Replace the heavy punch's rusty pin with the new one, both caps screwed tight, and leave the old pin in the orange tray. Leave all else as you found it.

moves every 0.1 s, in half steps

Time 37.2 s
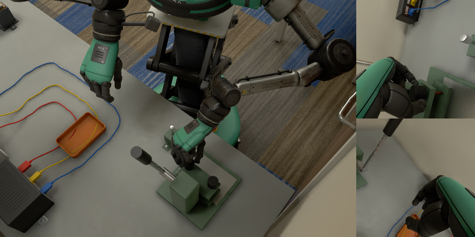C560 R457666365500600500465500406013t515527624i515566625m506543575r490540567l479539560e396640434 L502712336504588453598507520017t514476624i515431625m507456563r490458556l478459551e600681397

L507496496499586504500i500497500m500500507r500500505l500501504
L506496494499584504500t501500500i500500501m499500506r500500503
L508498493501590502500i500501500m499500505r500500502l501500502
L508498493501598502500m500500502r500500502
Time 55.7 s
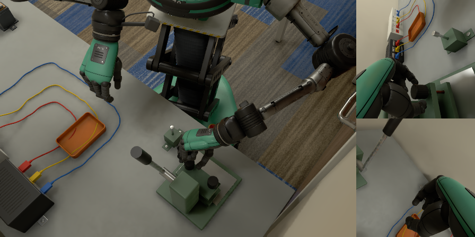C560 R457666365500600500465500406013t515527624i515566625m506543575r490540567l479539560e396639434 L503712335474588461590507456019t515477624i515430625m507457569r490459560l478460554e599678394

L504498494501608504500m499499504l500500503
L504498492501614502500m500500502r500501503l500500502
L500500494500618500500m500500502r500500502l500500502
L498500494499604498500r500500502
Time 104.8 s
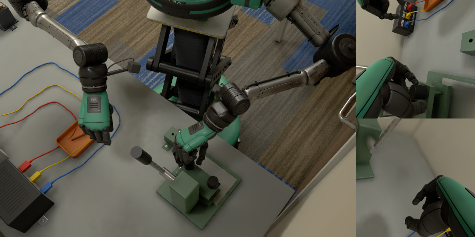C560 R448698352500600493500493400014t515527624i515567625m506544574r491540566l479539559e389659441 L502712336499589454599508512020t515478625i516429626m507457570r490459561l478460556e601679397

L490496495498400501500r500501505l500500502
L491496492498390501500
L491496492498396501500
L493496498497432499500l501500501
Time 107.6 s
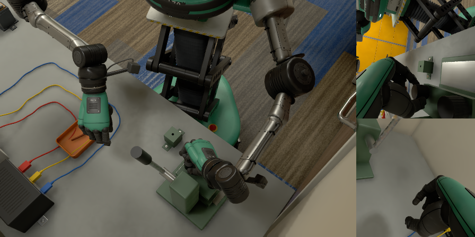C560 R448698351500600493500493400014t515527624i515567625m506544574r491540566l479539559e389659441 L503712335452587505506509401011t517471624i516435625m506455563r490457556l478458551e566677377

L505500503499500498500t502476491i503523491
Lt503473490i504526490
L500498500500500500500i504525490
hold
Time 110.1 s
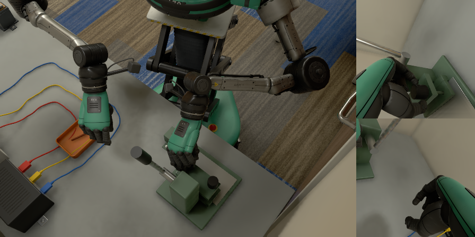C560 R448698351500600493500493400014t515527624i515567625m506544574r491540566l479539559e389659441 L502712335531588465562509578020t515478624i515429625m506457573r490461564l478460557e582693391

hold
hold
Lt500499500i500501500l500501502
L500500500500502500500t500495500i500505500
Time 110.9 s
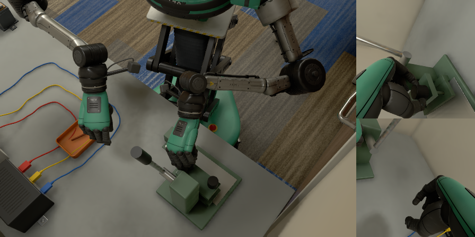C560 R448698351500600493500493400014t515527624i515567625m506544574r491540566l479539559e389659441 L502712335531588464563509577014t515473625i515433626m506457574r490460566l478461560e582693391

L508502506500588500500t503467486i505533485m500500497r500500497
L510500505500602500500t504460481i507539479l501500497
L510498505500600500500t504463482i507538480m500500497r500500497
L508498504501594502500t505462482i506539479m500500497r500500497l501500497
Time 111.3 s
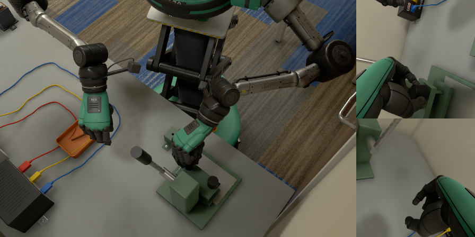C560 R448698351500600493500493400014t515527624i515567625m506544574r491540566l479539559e389659441 L502712335509588453595507532009t515470624i517435625m506457571r490460563l479461557e599682397

L508498499501588502500t505465483i506537481m500500497r500500497
L508498497501584502500t505470488i506532486m500500497r500500497l501499498
L508498497501590502500t504475491i504527490m500500497r500500497l500500498
L507496496501598502500t503480493i504522492m500500497l500500498
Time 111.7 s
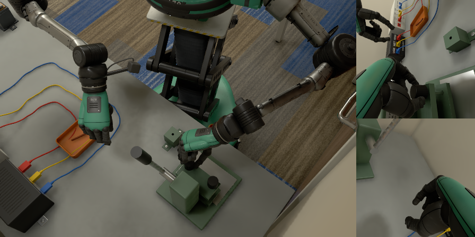C560 R448698352500600493500493400014t515527624i515567625m506544574r491540566l479539559e389659441 L503712335480588457596507472010t515470624i515435625m507457567r490460560l480461554e600679395

L506496494501606502500t502485495i503518494m500500497r500499498l500500498
L504498494499612503500t501489497i502515496l500499498
L504498492499614503500m500499498r499499499
L502498493498614501500t501484496i503518494r499499499l500499499e365464429
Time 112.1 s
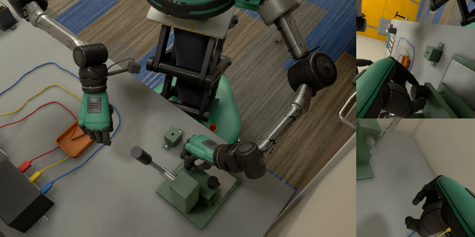C560 R448698351500600493500493400014t515527624i515567625m506544574r491540566l479539559e389659441 L503712335453587487541509409011t516472624i515434625m507456564r490459557l479460552e580682383

L501498496499582498500t501482494i503520493m500499499l500499499
L499498498499538496500t501480494r500499499
Lt501478493i503520493r500499499l500499499
L503498501t502475491i504523491r500498499l500499500
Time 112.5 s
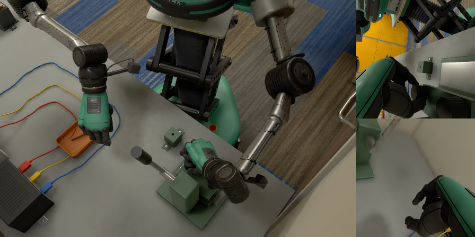C560 R448698351500600493500493400014t515527624i515567625m506544574r491540566l479539559e389659441 L503712335452588505506509401012t516472624i515436625m507455563r490458556l478459551e566677377

L501498502499500498500t502477492i504521492
L501498502500498500500t501490497i502510497r499500500
L501498502500492500500t500501500i500499500r500501500l500501500
L501498504500462500500t500501500e557510519
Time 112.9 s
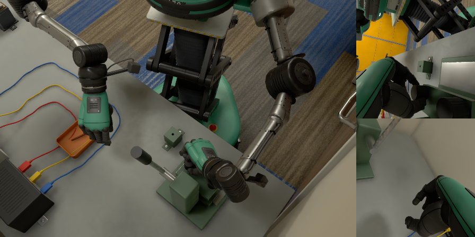C560 R448698351500600493500493400014t515527624i515567625m506544574r491540566l479539559e389659441 L503712335452588504508509401013t516473624i516435625m507455563r490458556l478458551e567677377

L501498508499420498500t500502500i499498500
L499498511502394499500t500502500i500498500
L499498511503386501500t500503500i500497500
L497498509501388502500
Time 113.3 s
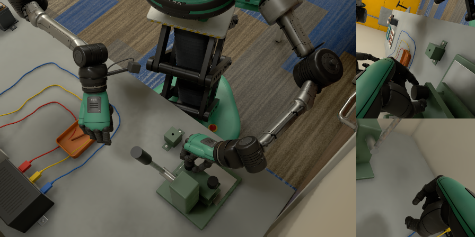C560 R448698351500600493500493400014t515527624i515567625m506544574r491540566l479539559e389659441 L503712335461588475566508426017t516476624i515432625m507455563r490458556l478459551e590681388

L492500509500396500500m500501503r500501502l501500501
L490498508501404502500i500499500m500501505l500500503
L491500505501412502500m500501507r500501506l501501503
L492498503499416503500m500500506r500501504l501501505e511504513
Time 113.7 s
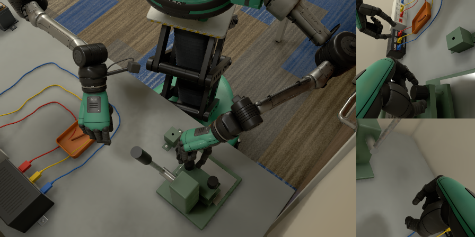C560 R448698352500600493500493400014t515527624i515567625m506544574r491540566l479539559e389659441 L503712336486589456598507484019t515477624i515430625m507457568r490459559l478460553e602676396

L491500503498414501500m500500506e486530502
L489500499498406501500m500500502r500500502l500500503
L490496495498398501500m500500502r500500502l500500502
L491496492498390501500m499500502r500500502
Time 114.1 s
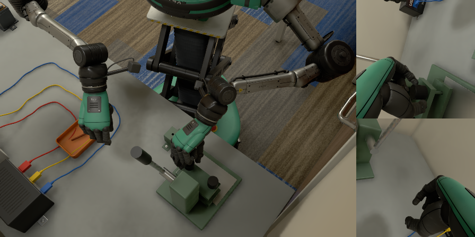C560 R448698352500600493500493400014t515527624i515567625m506544574r491540566l479539559e389659441 L502712336515589456588508546019t515477624i515429625m507457572r490460563l478460557e595685395

L492496494497398499500r500500502l500500502
L495496497497436499500r500500502
Lr500500502
Ll501501501
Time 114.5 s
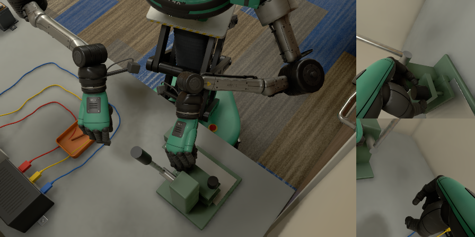C560 R448698351500600493500493400014t515527624i515567625m506544574r491540566l479539559e389659441 L501712335533588467558509581019t515477624i515429625m506457574r490460565l478460559e580693390

hold
Lt500497500i500504500
L500500500500502500500t500496500i500505500
L500500500500506500500t500496500i500505500
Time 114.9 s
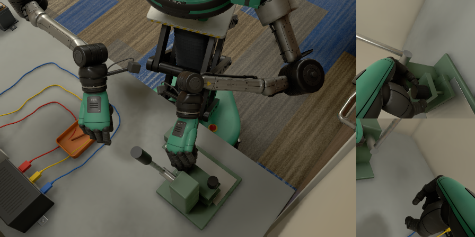C560 R448698351500600493500493400014t515527624i515567625m506544574r491540566l479539559e389659441 L502712335534588467558509581017t516476624i515431626m506457574r490460566l479461560e580693390

L502500499500510500500t500496500i500504500
L503500501500524500500t500499500i500501500
L506500504500560500500t500489497i501513496m500500499r500500499l500500499
L508500506500592500500t502472490i504529488m500500497r500500497l500500498
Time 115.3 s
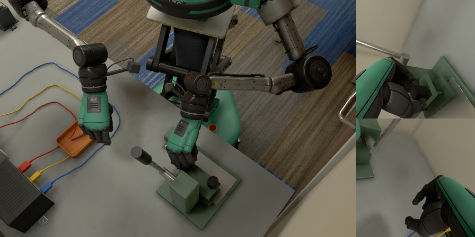C560 R448698351500600493500493400014t515527624i515567625m507544574r491540566l479539559e389659441 L502712335526588460574508567012t516473624i515434626m506457574r490460566l479461560e587690392

L510500505500602500500t504459480i508540478l501500497
L508500506501600502500t505459480i504541477m501500497r500500497
L508500506501594502500t509458478m501500497r500500497l501499497
L511496496499586503500t512459479i503537479m500500497r500500497
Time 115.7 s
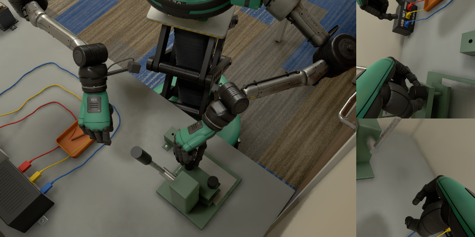C560 R448698352500600493500493400014t515527624i515567625m506544574r491540566l479539559e389659441 L502713336496588453600507505009t510471624i517437625m507457570r490460562l479461557e602678397

L510494492499586503500t512463483i505534483m500500497r500500497l500500498
L508494491501592502500t511471488i504529487m500500497r500500497l500500498
L506496494501600502500t508479493i503524491m500500497l500500498
L504496494501608502500t505485495i502520493m500500497r500499498l500499498
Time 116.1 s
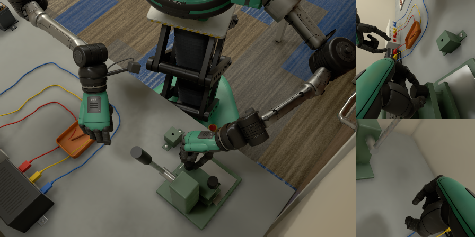C560 R448698351500600493500493400014t515527624i515567625m506544574r491540566l479539559e389659441 L503713335472588462588508453009t516469623i516434625m507457567r490460559l479461554e596680393

L504496492501614502500t503488496i501518494m500500497l500499498
L502498493501614502500i501517494m500499498r499499499
L501498491500610500500t503483495i503521493r499499499l500499499e364466433
L501496496500574500500t503476492i505528489m500498499e405466455
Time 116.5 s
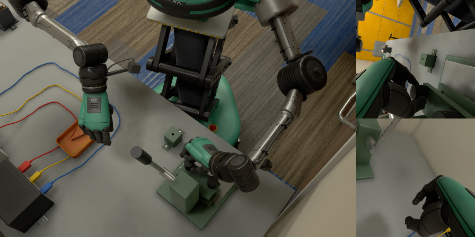C560 R448698351500600493500493400014t515527624i515567625m506544574r491540566l479539559e389659441 L503713335452588493529509405011t517471623i515434625m507456564r490459557l479460552e572679379

L500496500501532497500t504466485i507537482r500499499l500499499
Lt504465484i507538481r500498499
Li506537481
Lt503471489i505530487
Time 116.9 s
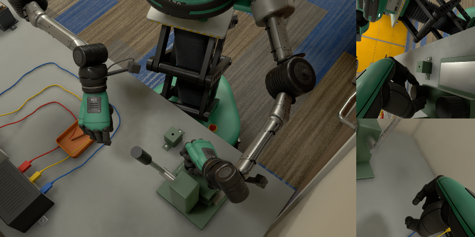C560 R448698351500600493500493400014t515527624i515567625m506544574r491540566l479539559e389659441 L503713335453588505506509401011t517471623i515436625m507455563r490457556l478458551e566677377

L501496504500496500500t501489497i502512497r500501500
L502494506500488500500t500501500i501500500
L501496508500454500500i501499500
L499496511502414499500t501501500i500498500
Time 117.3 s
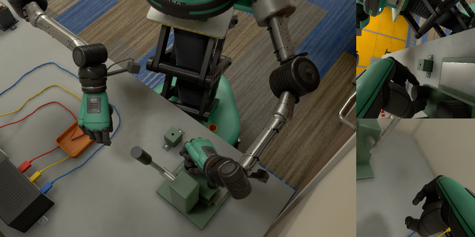C560 R448698351500600493500493400014t515527624i515567625m506544574r491540566l479539559e389659441 L503712335453588501512508401014t517473624i516435626m507455563r490458556l478458551e572678379

L499498511503390501500t501501500i500497500e632520568
L497498511503386501500t501501500i500497500e625498572
L495498510501390502500
L492498507501398502500t499501500m500501503r500501502l500501502
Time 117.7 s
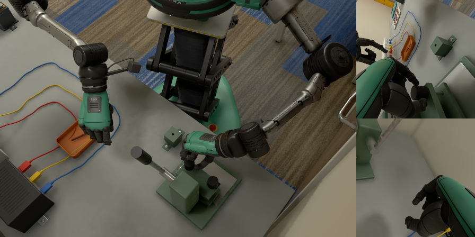C560 R448698351500600493500493400014t515527624i515567625m506544574r491540566l479539559e389659441 L503712335468589466582507443017t517475624i516431626m507455563r490458556l478458551e596679392

L491500505501404502500t498502500i499499500m500502507r500501506l501502505
L491500505501410502500i499499500m500502507r500501506l500501504e526492523
L491500505499414503500m500501507r500501503l500501502e504518511
L490500501498410501500m500500505r500500502l500500502
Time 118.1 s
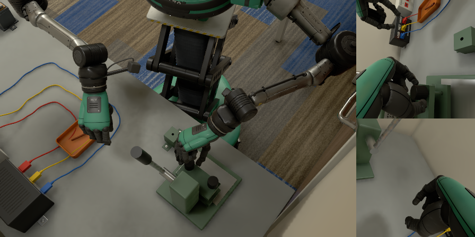C560 R448698351500600493500493400014t515527624i515567625m506544574r491540566l479539559e389659441 L503712336491589455600508495018t516476624i515430626m507457569r490460562l478460555e602678397

L491498497498404501500m500500502r500500502
L489494493498396501500m500499502r500500502
L491496492498388501500r500500502l500500502
L492496494497408499500r500500502
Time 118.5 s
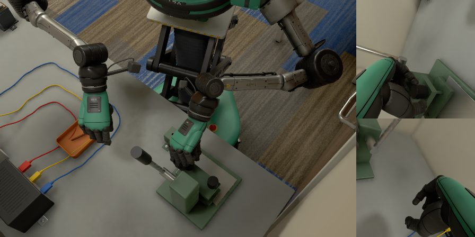C560 R448698352500600493500493400014t515527624i515567625m506544574r491540566l479539559e389659441 L502712335525589461574508567019t516477624i515430626m507456574r490460564l478460557e588690392

L496496499497450499500r500500502
L500498500497484499500l501500501
hold
hold
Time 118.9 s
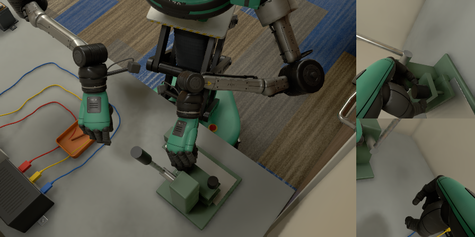C560 R448698351500600493500493400014t515527624i515567625m506544574r491540566l479539559e389659441 L502712335533588466558509581019t516477624i515430626m507456574r490460566l479460559e580693390

L500500500499502498500t500496501i500506500l500501501
L497502499499504498500
L499500498500508500500t500496500i500506500
L503500501500518500500t499496499i500505499
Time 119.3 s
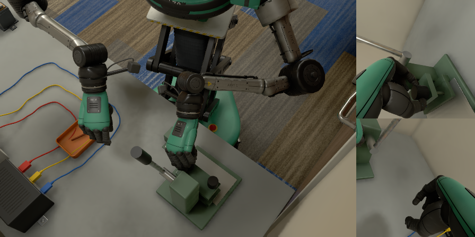C560 R448698351500600493500493400014t515527624i515567625m506544574r491540566l479539559e389659441 L501712335533588466559509580014t516474625i515433626m507456574r490460566l479461560e581693390

L506500504500554500500t501484495i502516495m500500498r500500498l500499498
L508502506500588500500t502474491i504526490m500500497r500500497l501500497
L511500507500602500500t502473490i505526489m500500497l501499497
L510500505501600502500t502473490i505529488m500500497r500500497l501499497
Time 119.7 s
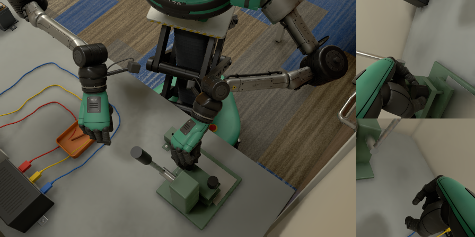C560 R448698351500600493500493400014t515527624i515567625m506544574r491540566l479539559e389659441 L502712335513588454591507540010t516471624i515435626m507456571r490460563l479461557e596685395

L509500503503594501500m500500497r500500497
L507500502503588501500m500500497l500500498
L509500501501586502500t504475491i501527489m500500497r500500497l500500498
L510500499501592502500t504476492i500525490m500500497l500500498
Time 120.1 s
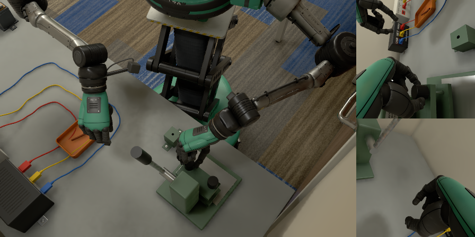C560 R448698351500600493500493400014t515527624i515567625m506544574r491540566l479539559e389659441 L502712335487588454599507486011t514471624i519436626m507456568r490460561l479460555e602678396

L509500497501598502500t504478493i500522491m500500497r500499497l500499498
L507498496500606500500t505480494i502521493m500500497l500499498
L506498492500612500500t503484495i503518494m500500497
L504498492500614500500t503486496i502516495m500499498r499499499l500499499
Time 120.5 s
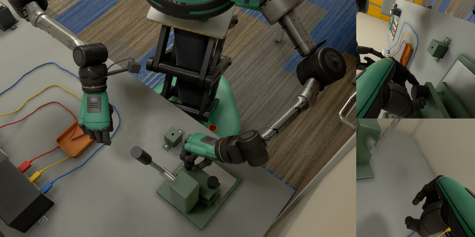C560 R448698352500600493500493400014t515527624i515567625m506544574r491540566l479539559e389659441 L503712335460588474567508426011t516471624i515435626m507456564r490459558l478459552e587682387

L504500492500612500500t502488497i502514496l500499499e364466431
L503498495499582498500t501487497i502515496r500499499
L502498499499540498500t502484496i503517495r500499499
Lt501484495
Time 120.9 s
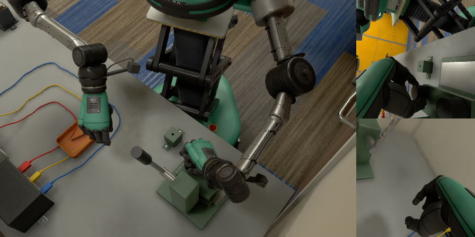C560 R448698351500600493500493400014t515527624i515567625m506544574r491540566l479539559e389659441 L503712335452588505506509401012t517472624i515435626m507455563r490458556l478458551e566677377

Lt501485496i503515495r500499499
Lt501487496i502513496
L501498502499496498500t501494499i501506499
L503498501499492498500t501500500i499500500r500501500
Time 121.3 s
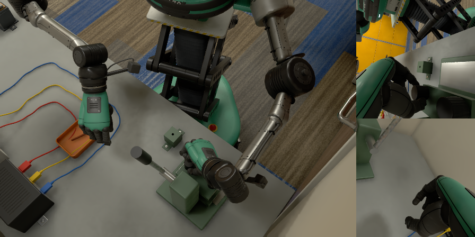C560 R448698351500600493500493400014t515527624i515567625m506544574r491540566l479539559e389659441 L503712335452588505506509401013t516473624i516436626m507455563r490457556l478458551e566677377

L501500504500460500500t500501500i499499500
L501500508500420500500t501501500i500498500
L499498511502392499500t500502500i500498500e633524566
L499496509502384499500t501504500i501497500
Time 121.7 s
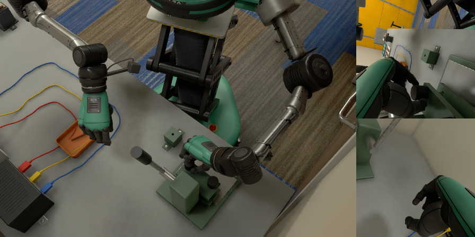C560 R448698351500600493500493400014t515527624i515567625m506544574r491540566l479539559e389659441 L503713335455588487541508409016t516475625i515433626m507455563r490458556l478458551e583681385

L494498508501390502500t499503500i500496500m500501505r500501502l500502504
L492498507499396503500i500497499m500501506r500501506l500501503
L490498508501402502500t499500500m500500506r500501505l501502506
L490498508501410502500m499500506l500500503
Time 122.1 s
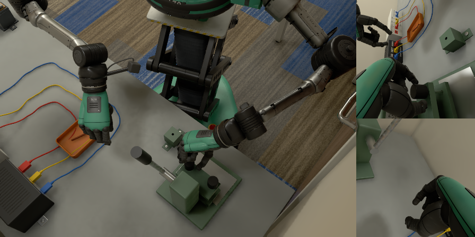C560 R448698352500600493500493400014t515527624i515567625m506544574r491540566l479539559e389659441 L503713335481589458595507470020t516478625i515429625m507456568r490460561l478460555e601678396

L491498505499414503500m499501505r500500505l500500503e509510514
L491498503499412503500i500501500m500500502l500500502e484536503
L489498499498406501500m500500502
L490496495498398501500
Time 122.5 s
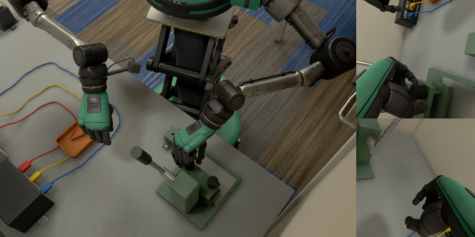C560 R448698352500600493500493400014t515527624i515567625m506544574r491540566l479539559e389659441 L502713336508589454595507531020t516478625i515429625m506456572r490460565l478460558e598683396

L489496493496390501500l500500501
L490494495496402501500m500500501
L494494500497440499500
Ll501501501
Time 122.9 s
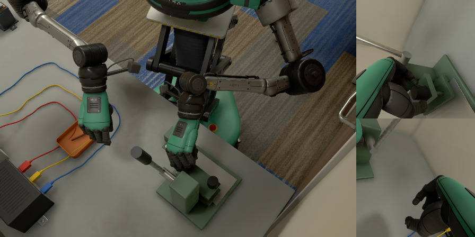C560 R448698351500600493500493400014t515527624i515567625m506544574r491540566l479539559e389659441 L501712335533588466559509580020t516478625i515429625m506457574r490460566l478460559e580694390

hold
hold
L500500500500502500500t500495500i500503500
L500500500500504500500i500504500
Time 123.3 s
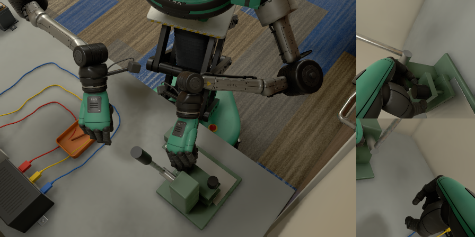C560 R448698351500600493500493400014t515527624i515567625m506544574r491540566l479539559e389659441 L502712335534588466558509581019t516477625i515430625m506457574r490460566l479461560e579694390

L500500500500510500500t499495500
L503500501500520500500t499496500i499504500
L506500504500554500500t500500499i500504500
L508502506500588500500t501483495i502515496m500500499r500500499l500500499
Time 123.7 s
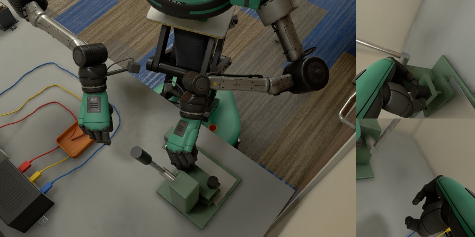C560 R448698351500600493500493400014t515527624i515567625m506544574r491540566l479539559e389659441 L502712335528588461572508569013t515473625i515433625m506457574r490460566l479461560e586692392

L508500506500602500500t503467486i505530487m500500497r500500497l500500497
L508500506501600502500t505459480i508539479l501500497
L508500504501594504500t505461481m500500497r500500497
L507498502501588502500t507459479i505540478m500500497r500500497l501499497
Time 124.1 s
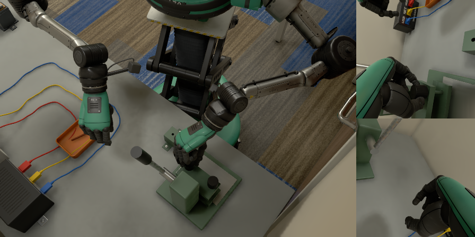C560 R448698351500600493500493400014t515527624i515567625m506544574r491540566l479539559e389659441 L502713335497588452599508508009t513470624i516435625m506456571r490460563l479461557e602680397

L508496499501584502500t507461481i506537481m500500497
L507496496501590502500t507465484i506533484m500500497r500500497
L507496496501598502500t506470488i505529488m500500497r500500497l500500498
L507496496499606503500t505475491i503524491m500500497l500500498
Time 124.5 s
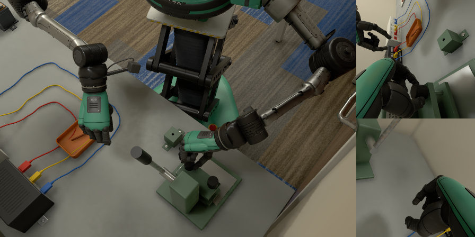C560 R448698351500600493500493400014t515527624i515567625m506544574r491540566l479539559e389659441 L503713335470588464585508448010t515470624i516435625m506456567r491460559l479460554e597681393

L506496494499612503500t504478493i503521493m500500497r499499497l500500498
L504498492500614500500t503482494i503518494m500500497l500499498
L502498493499614498500t503485496i503515495m500499498
L501498496499582498500r500499499l500499499
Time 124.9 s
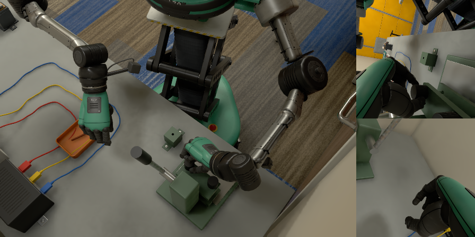C560 R448698351500600493500493400014t515527624i515567625m506544574r491540566l479539559e389659441 L503713335452588497523509403011t515471624i515434625m507456564r490459557l479459551e573680380

L500496500499540498500t503481494i503519493m500499499r500498499
Lt502474491i503523491
Lt503469488i504528488
Lt503471489i504526490
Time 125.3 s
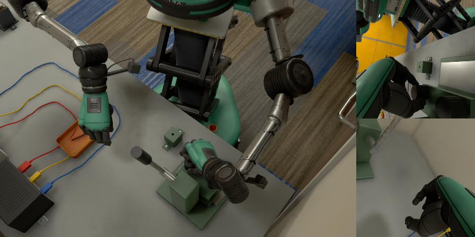C560 R448698351500600493500493400014t515527624i515567625m506544574r491540566l479539559e389659441 L503713335452588505505509401011t515471624i516435625m507455563r490457556l478459551e566678377

Lt501487496i501512496
Lt501500500i499499500
Lt501501500
Lt501501500i500498500
